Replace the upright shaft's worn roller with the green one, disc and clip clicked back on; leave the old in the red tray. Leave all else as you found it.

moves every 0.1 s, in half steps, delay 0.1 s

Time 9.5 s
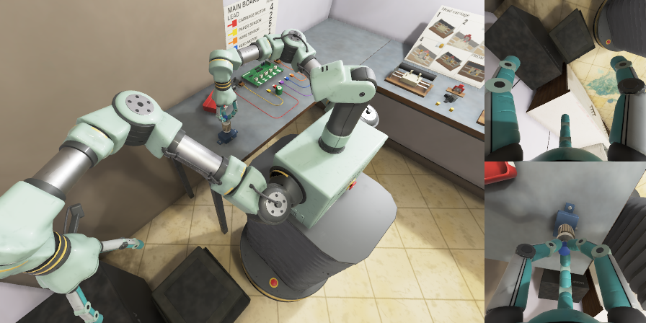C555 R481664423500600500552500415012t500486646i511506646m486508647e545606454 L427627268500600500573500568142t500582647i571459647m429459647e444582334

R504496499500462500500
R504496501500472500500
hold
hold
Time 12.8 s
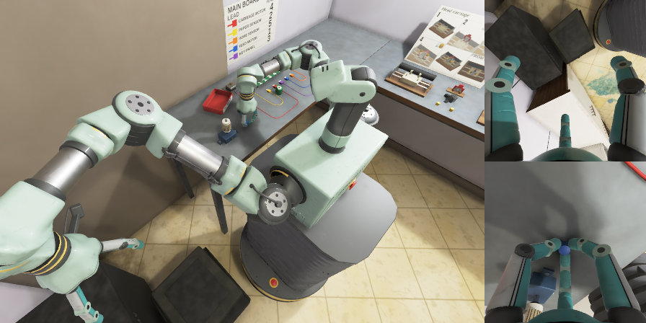C555 R503693445500600499568499427016t500483647i513507647m485508647e569623469 L427627268500600500573500568142t500582647i571459647m429459647e444582334

Rt500496500i504502500m496502500
R502494500t500488500i511507500m490506500
R504480499t500488500i512507500m490506500
R504462499t500491500
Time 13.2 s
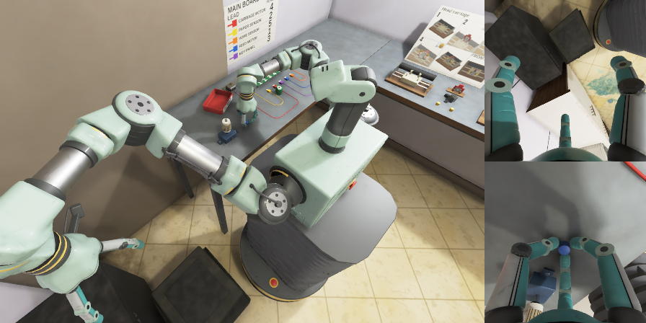C555 R503693445500600499568499427026t500478647i517509647m481511647e569623469 L427627268500600500573500568142t500582647i571459647m429459647e444582334

R504430499
R502400500
R502374500i500501500
R499362496
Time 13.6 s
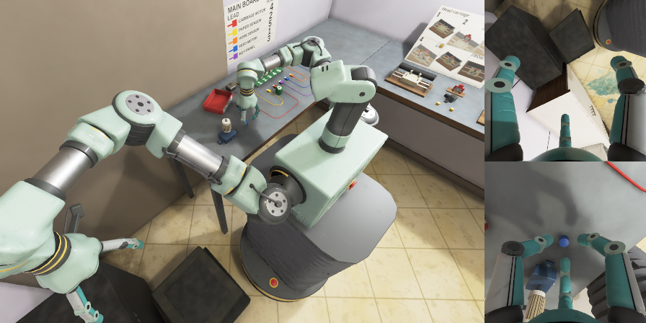C555 R503685445500600500568500427045t500469647i527515647m473515647e569618469 L427627268500600500573500568142t500582647i571459647m429459647e444582334

R483366480
R465378460
R439412435
R421446415
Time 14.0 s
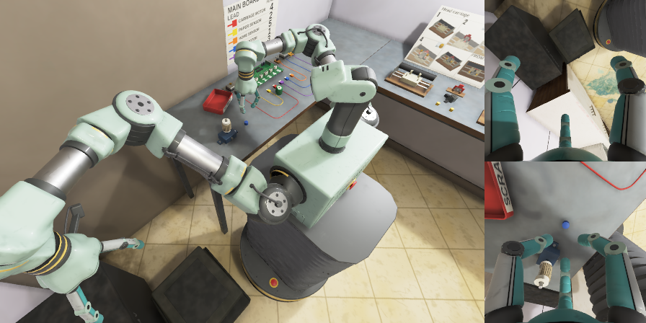C555 R501665443500600500568500427046t500469647i527516647m473515647e568606466 L427627268500600500573500568142t500582647i571459647m429459647e444582334

R407474402
R406494400
R424524420
R450550443
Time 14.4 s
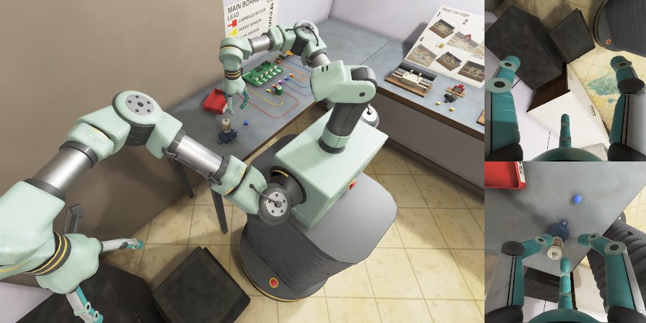C555 R488659430501600500568499427046t500469647i527516647m473515647e553601457 L427627268500600500573500568142t500582647i571459647m429459647e444582334

R475560471
R493554486
R501534496
R502518498
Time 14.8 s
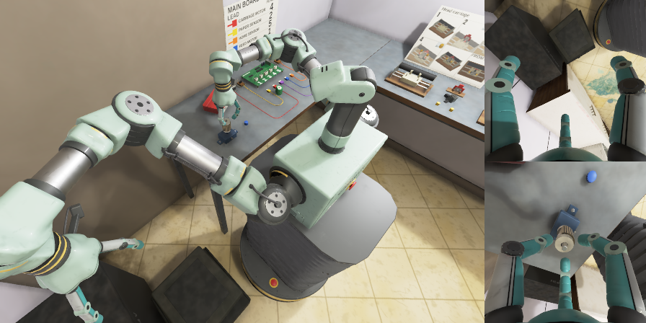C555 R481666423501600500568499427046t500469647i527516647m473515647e545606454 L427627268500600500573500568142t500582647i571459647m429459647e444582334

hold
hold
hold
hold
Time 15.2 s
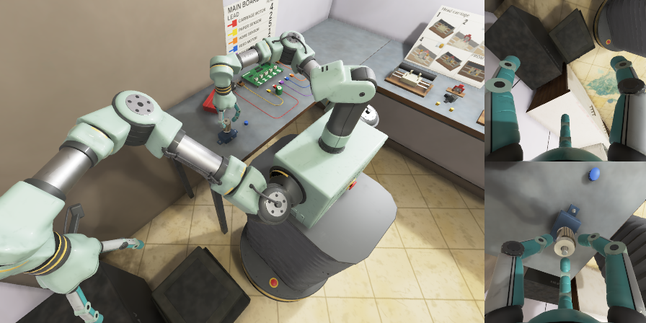C555 R481669423500600500568499427046t500469647i527516647m473515647e545608454 L427627268500600500573500568142t500582647i571459647m429459647e444582334

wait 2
Rt500505500i495497500m505497500
R502500500
Rt500505500m505497500
Rt500501499i498499499m502499499
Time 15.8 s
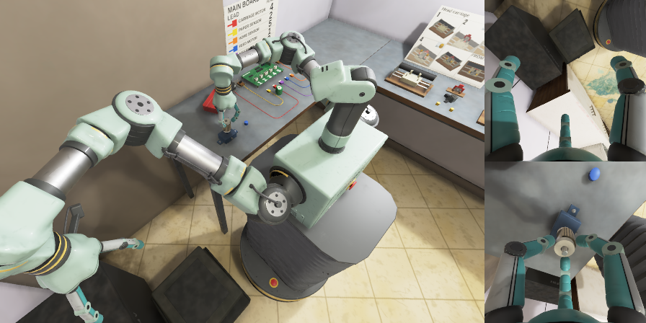C555 R481669423500600500568499427037t500473647i523514647m477513647e545608455 L427627268500600500573500568142t500582647i571459647m429459647e444582334

Rt500508497i491494496m510495496
R504496499t500503500i498498500m502499500
R504484499t500506498i492495497m509495496
R502470498t500512496i485492493m516490492e499490496
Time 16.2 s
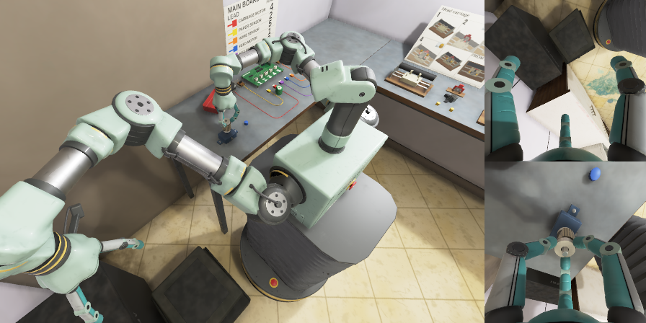C555 R481669423500600500568499427031t500476646i520511646m479512647e544608455 L427627268500600500573500568142t500582647i571459647m429459647e444582334

R497450493t500512495m517490491e494476487
R485440485t500510496i488494494m514491493e482472476
R461458460t500508497i489495496m511493495
R435488436t500507497i490496496m509493496
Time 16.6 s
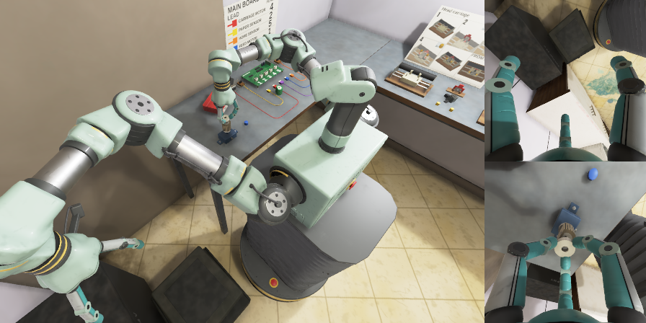C555 R480663422500600499568499427028t500477646i519510645m481511646e544605453 L427627268500600500573500568142t500582647i571459647m429459647e444582334

R415518416i491497496m509494496
R406536408t500506497i492497496m508494496
R406550408t500506498i492497497m508495497
R415564416i493497497
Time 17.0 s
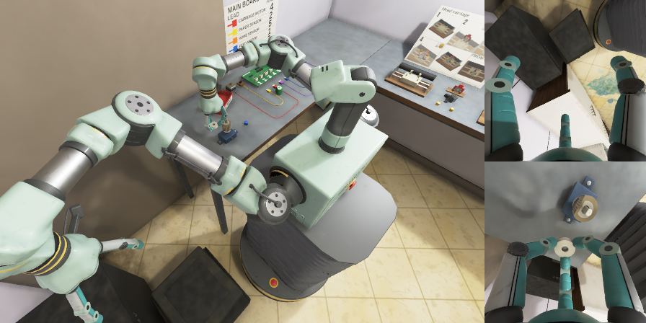C555 R467665411501600499568499427029t500477646i519511645m481511646e532606443 L426627268500600500573500568142t500582647i571459647m429459647e444582334

R435588434t500508497i490496496m510493495
R458608455t500509496i489494495m512492494
R478616475t500510496i488494495m513491494
R492610490t500508497i490495496m511493495
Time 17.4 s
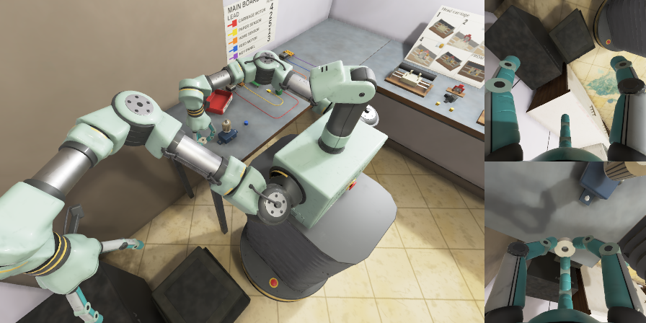C555 R457678401501600500568499427028t500477646i519511645m480511646e521614432 L427627268500600500573500568142t500582647i571459647m429459647e444581334

R499586496t500506498i492496497m509494496
R502562498
R504536499i492497497m508494496
hold
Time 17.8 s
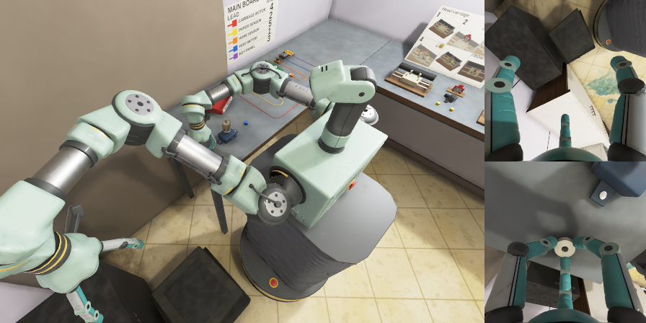C555 R456692400501600500568499427029t500477646i519511646m481511646e519624432 L427627268500600500573500568142t500582647i571459647m429459647e444581334

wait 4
R504498501t500503498i496498498m505497498
R504496501t500499500i500499500m501500500
Rt500498500i501501500m499501500
R502494500t500498500i502502500m498501500
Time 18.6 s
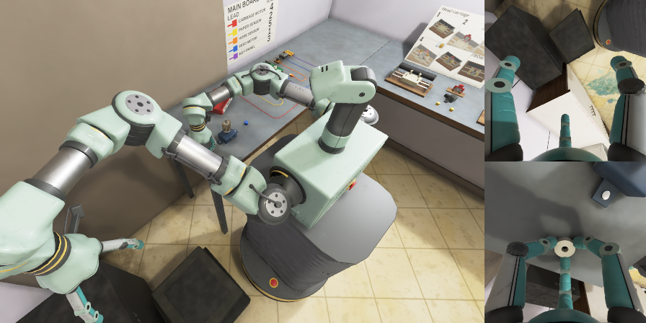C555 R456693400500600499568500427030t500476646i519511646m480511646e519625432 L427627268500600500573500568142t500582647i571459647m429459647e444582334

R502480498t500497500i503503500m496502500
R502462498t500493500i507504500m493504500
R502430498
R504402499i505503501
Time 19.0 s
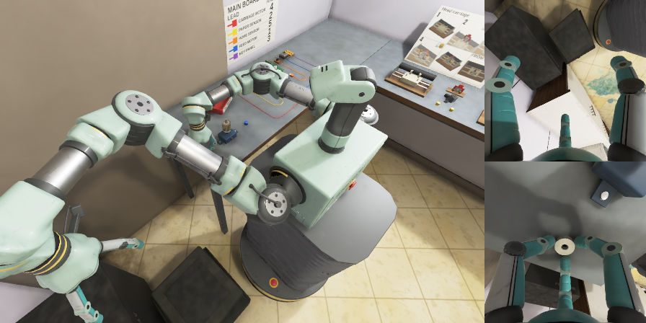C555 R456691400500600500568499427038t500472646i523514646m476513646e519624432 L427627268500600500573500568142t500582647i571459647m429459647e444582334

R504378501i503501501
R505364503t500499501i502501501
R518362512m499501500
R534370525
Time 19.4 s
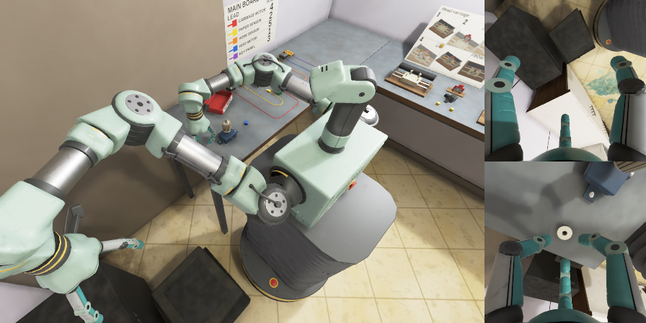C555 R456676400500600500568500427048t500468646i528516647m472516646e520614431 L427627268500600500573500568142t500582647i571459647m429459647e444581334

R560402548e552442545
R583434567e569464573
R599466585
R608486591
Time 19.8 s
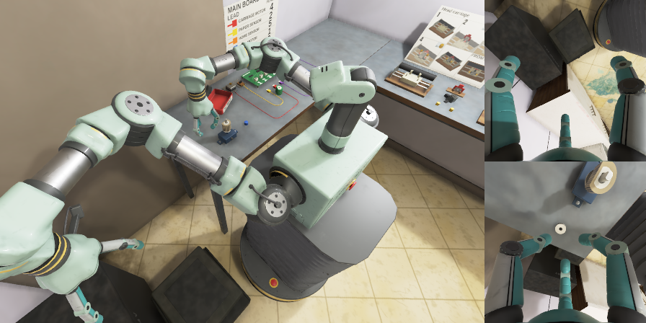C555 R462659405500600500568500427050t500467647i528516647m471517646e527603436 L427627268500600500573500568142t500582647i571459647m429459647e444582334

R603510588
R593534575
R565562552
R539580530
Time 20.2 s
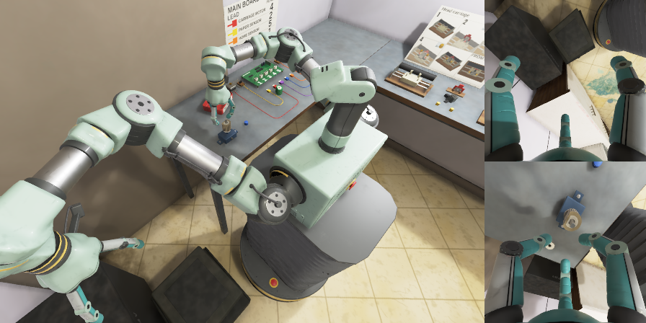C555 R478659419500600500568500427050t500467647i528516647m471517646e541603450 L427627268500600500573500568142t500582647i571459647m429459647e444582334

R516578511
R507562504
R504538499
hold
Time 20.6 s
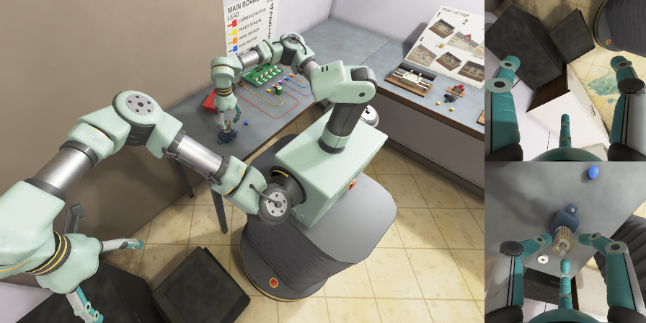C555 R482671422500600499568499427050t500467647i528516647m471517646e545610455 L427627268500600500573500568142t500582647i571459647m429459647e444582334

hold
hold
R502498500
hold
Rt500505500i496498500m503498501
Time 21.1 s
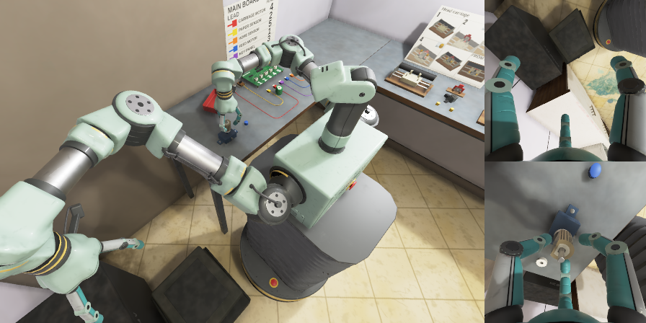C555 R482673422500600500568499427050t500467647i528516647m471517646e544611456 L427627268500600500573500568142t500582647i571459647m429459647e444582334

R504500501t500506500i495497500m509495501
Rt500506500m508495500
Rt500506500i495497500m505497500
Rt500502499i498499499m502499499
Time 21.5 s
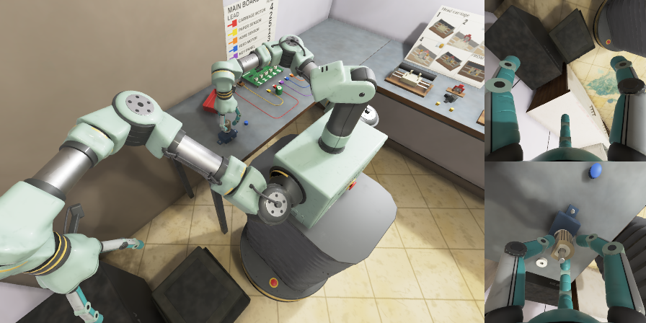C555 R482674422500600500568499427037t500473647i524514647m478513647e544612456 L427627268500600500573500568142t500582647i571459647m429459647e444582334

Rt500507497i492495496m509495496
Rt500510495i488493494m514492493
Rt500506498i493496497m509494496
R504496501t500507497i493496497m511493495
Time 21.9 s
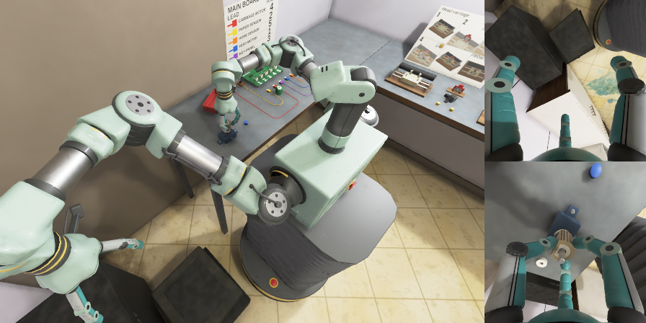C555 R482674422500600500568499427029t500477646i519511645m480512646e544612456 L427627268500600500573500568142t500582647i571459647m429459647e444582334

R504484501t500510497i490494496m513491494
R504468501t500512495i487493494m516490492
R504442501t500513495i486492494m517489491
R502422500t500511496i488493495m516490493
R501408506500498500500t500510496i490494495m515491493
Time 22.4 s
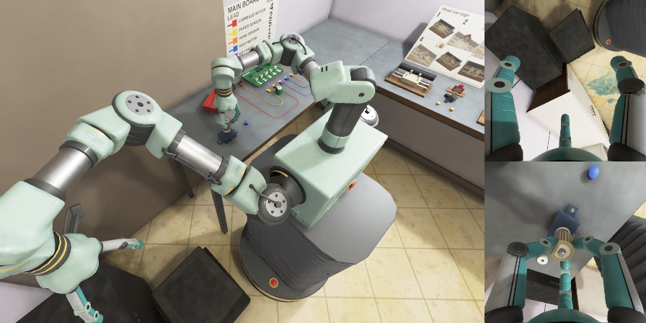C555 R482669422500600499568499427028t500477646i518511645m480512646e545610455 L427627268500600500573500568142t500582647i571459647m429459647e444582334

R496408520500494500500i489493495
R485440554500484500500t500511495i488493494m516490492
R474478593500474500500
R464512619500464500500t500510496i490494495m513491493
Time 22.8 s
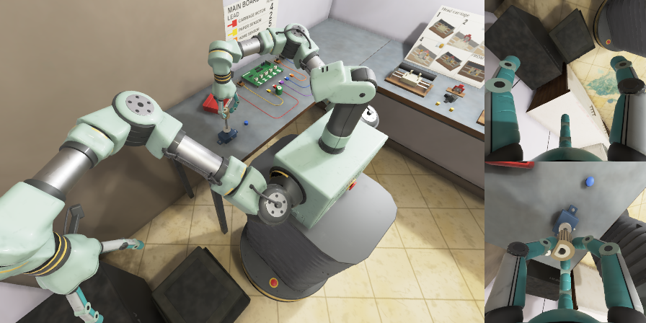C555 R481657426500600499571499430028t500477646i518511645m481512646e546601453 L427627268500600500573500568142t500582647i571459647m429459647e444582334

R460526633500460500500t500507497i493496497m510493495
R459532637502458502500t500508497i492495497m511492495
R459532637502460502500t500509497i490494496m512492494
R459534637502460502500t500511496i488493494m514491493
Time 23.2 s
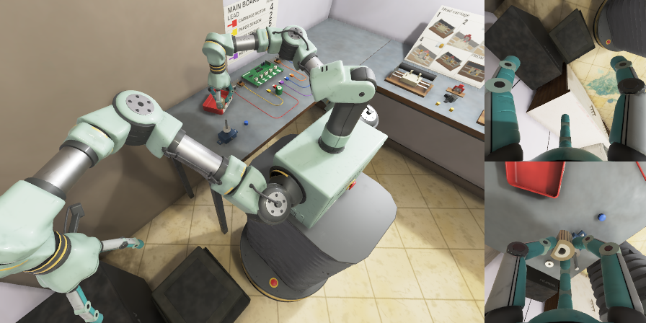C555 R475661446501600499584499445029t500477646i519511645m481511646e545603453 L427627268500600500573500568142t500582647i571459647m429459647e444582334

R459536637502460502500t500512495i487493493m515490492
R463548625502462500500t500511495i488494494m514491493
R469558608502466500500t500510496i489494495
R481564574502476500500
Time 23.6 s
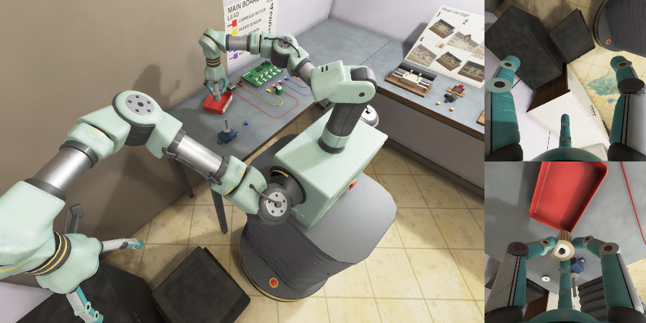C555 R468667466501600499593499463028t500477646i518511645m480511646e538609450 L427627268500600500573500568142t500582647i571459647m429459647e444582334

R491558543
R498542518
Rt500506497i494496497m509494496
hold
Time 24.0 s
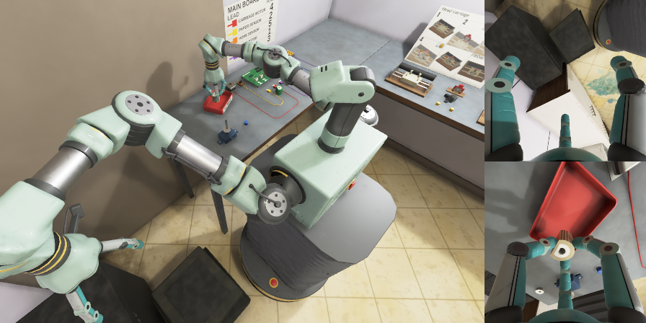C555 R466676474501600499596499471028t500477646i518511645m480511646e531617446 L427627268500600500573500568142t500582647i571459647m429459647e444582334

R505502497502500502500
R505498497t500508497i492496496m510493495
Rt500510496i490495495m512492494
hold
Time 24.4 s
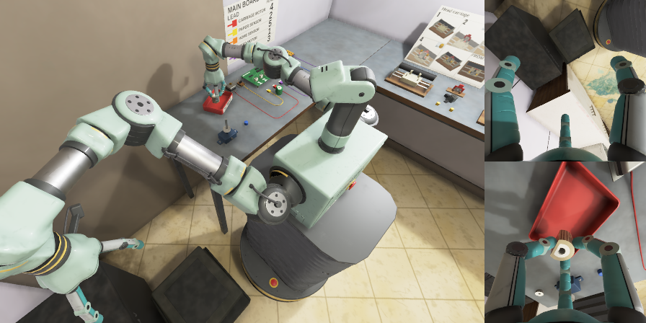C555 R466677474500600500596500471029t500476646i519510645m480511646e532618447 L427627268500600500573500568142t500582647i571459647m429459647e444582334

Rt500511496i490494495
Rm513491493
hold
R507498497
hold
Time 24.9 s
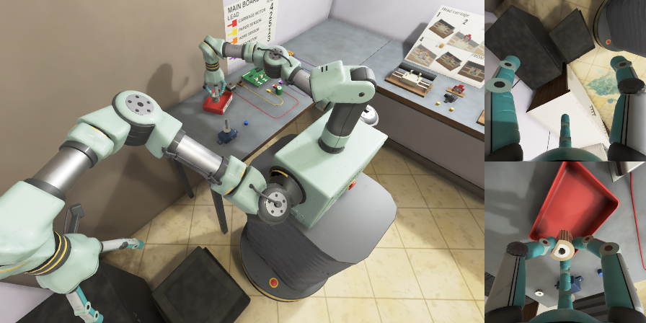C555 R466677474500600500596500471028t500476646i518510645m480511646e532617447 L427627268500600500573500568142t500582647i571459647m429459647e444582334

hold
hold
hold
R511506508500508500500t500510496m512492494
R515516517500516500500
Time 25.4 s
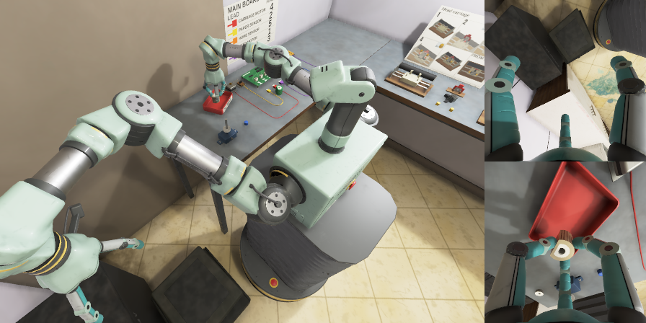C555 R466677474500600500596500471028t500476646i518510645m480511646e532617447 L427627268500600500573500568142t500582647i571459647m429459647e444582334

R515540519500518500500
R511556514
R509558506
R506548501
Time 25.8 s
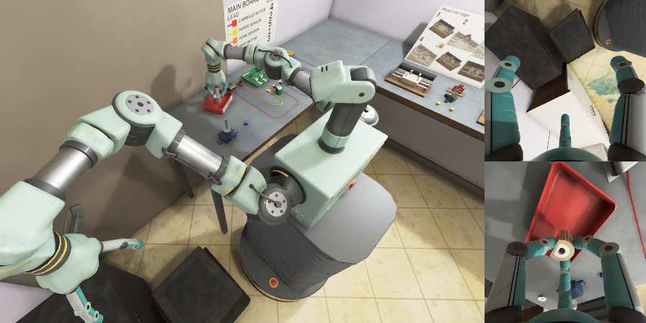C555 R467681476500600500593500464029t500476646i518510645m480511646e533620448 L427627268500600500573500568142t500582647i571459647m429459647e444582334

R506530499
hold
hold
hold
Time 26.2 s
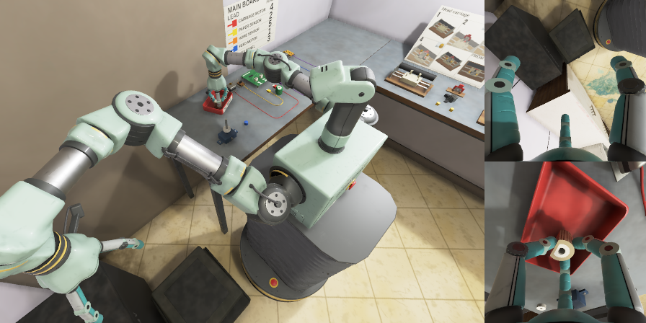C555 R468688477500600500593500463028t500476646i518510645m480511646e533624449 L427627268500600500573500568142t500582647i571459647m429459647e444582334

hold
R504496499t500505498i495497498m506496497
Rt500499500i499500500m501500500
Rt500498500i501501500m499501500
R505496497t500497500i502501500m498501500
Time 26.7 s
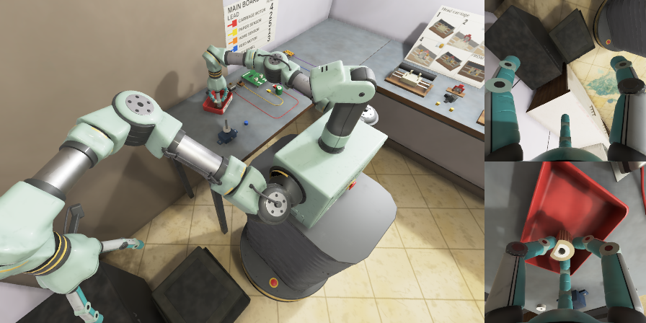C555 R468688477500600500593500463031t500475646i519511645m479511646e533624449 L427627268500600500573500568142t500582647i571459647m429459647e444582334

Rt500497500i503502500m497502500
R505494497t500497500i503502500m497502500
R504478499i504502500m496502500
R506458499t500498500i504502501m497502500
R512426500i504502501m497502500
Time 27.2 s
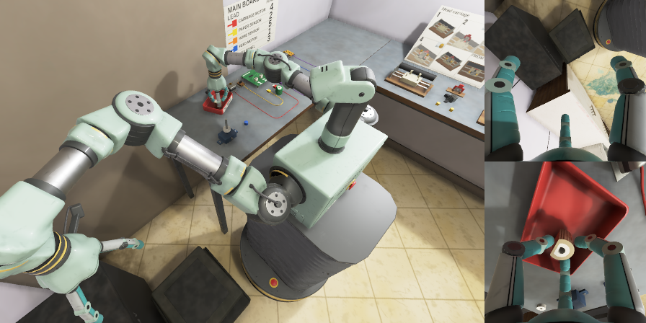C555 R468687477500600500593500463038t500471646i522513645m476513646e533624449 L427627268500600500573500568142t500582647i571459647m429459647e444582334

R526404505500496500500i503502501
R558410516500488500500t500499501
R592434528500480500500i501501501
R623466539498474500500
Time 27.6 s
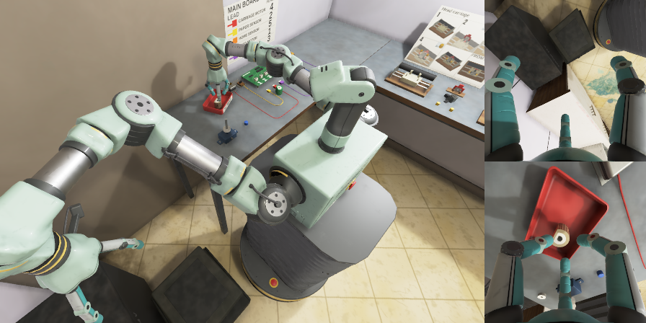C555 R470675477500600500594500465044t500470646i526515646m473515646e536616450 L427627268500600500573500568142t500582647i571459647m429459647e444582334

R640488544498470500500
R648498545498468500500
R648504545500466500500
R648506545500466500500
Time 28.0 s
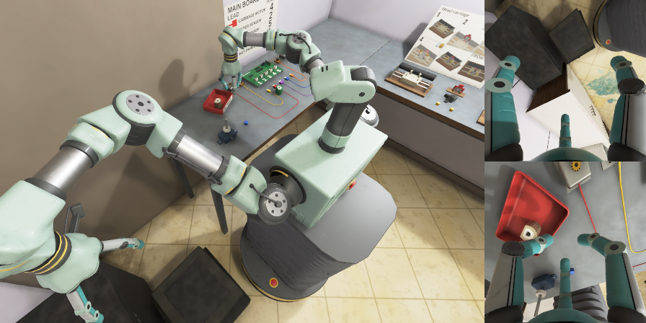C555 R489672483500600500598500478045t500469647i527515647m473515646e556610462 L427627268500600500573500568142t500582647i571459647m429459647e444582334

R650508548500466500500
R650506548498468500500
R650508548498468500500
R650506548498468500500
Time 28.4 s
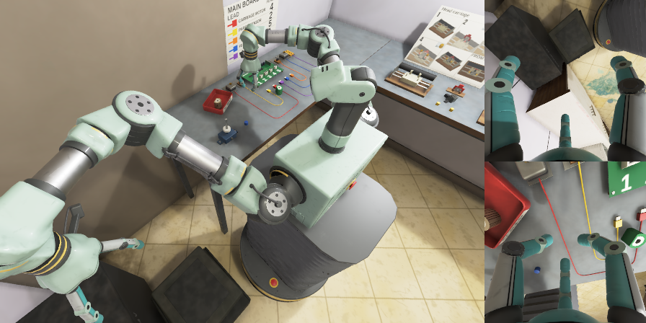C555 R511673490500600500600500496045t500469647i527515647m473515646e579609469 L427627268500600500573500568142t500582647i571459647m429459647e444582334

R648506547500466500500
R644506547500468498500
R636506545500468498500
R615506537500474498500
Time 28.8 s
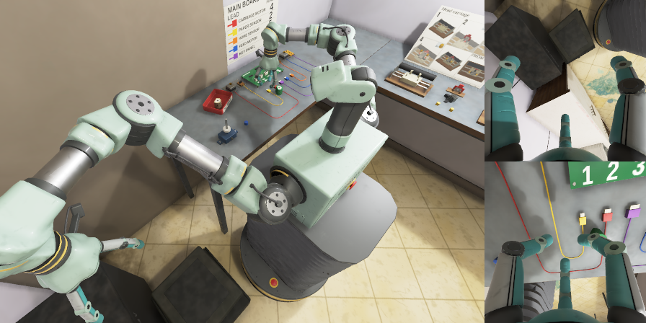C555 R533674497500600500599500513045t500469647i527515647m473515646e599610471 L427627268500600500573500568142t500582647i571459647m429459647e444582334

R590504528500480500500
R558502516500488500500
hold
hold
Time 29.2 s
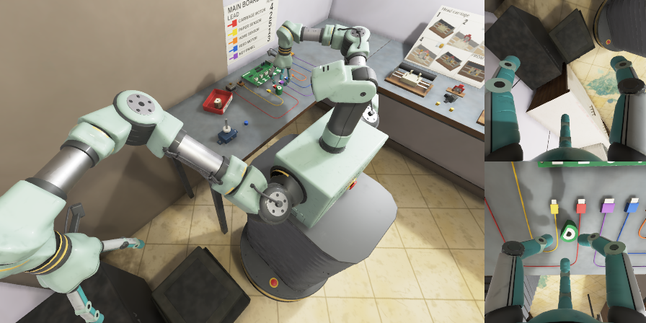C555 R548675502500600500597500525045t500469647i527515647m473515646e611611470 L427627268500600500573500568142t500582647i571459647m429459647e444582334

hold
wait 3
R500498500
R498496500
hold
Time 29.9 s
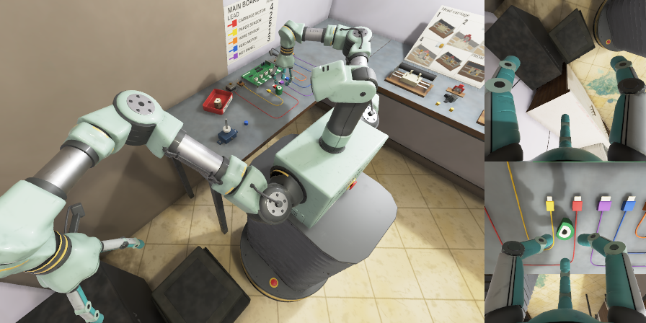C555 R550675503500600500597500526045t500469647i527515647m473515646e612611470 L427627268500600500573500568142t500582647i571459647m429459647e444582334

hold
hold
R499510504500498500500t500498500i502501500m498501500
R498526508
R496550511500496500500
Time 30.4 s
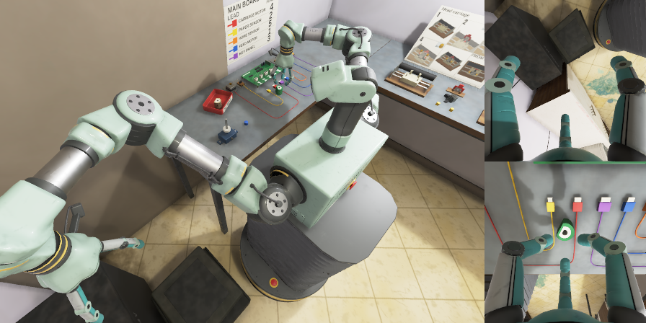C555 R549675503500600500597500526046t500469647i527515647m473515646e612611470 L427627268500600500573500568142t500582647i571459647m429459647e444582334

R496566511
R498568508
R499556504
R502536500
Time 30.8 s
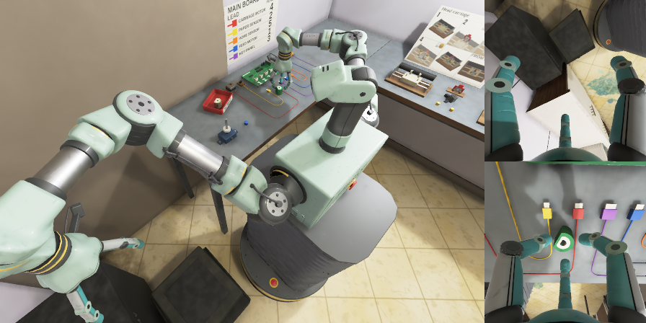C555 R549684505500600500596500528049t500467647i529516647m471516646e610616471 L427627268500600500573500568142t500582647i571459647m429459647e444582334

hold
hold
hold
hold
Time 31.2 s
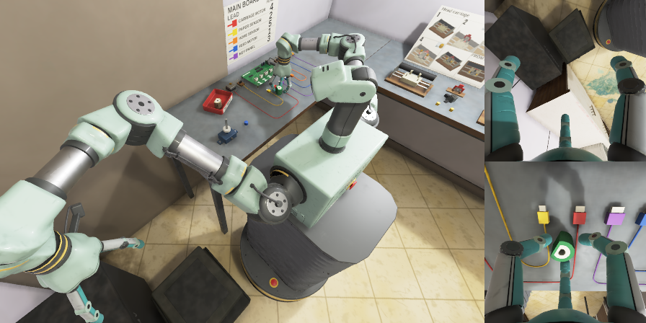C555 R549689505500600500596500528049t500467647i529516647m471516646e610618472 L427627268500600500573500568142t500582647i571459647m429459647e444582334

R502498498t500505500i496498500m503498500
R502500498t500506500i495497500m509495500
Rt500506500
Rt500506500i495497500m504498500
R502498498t500502500i498499500
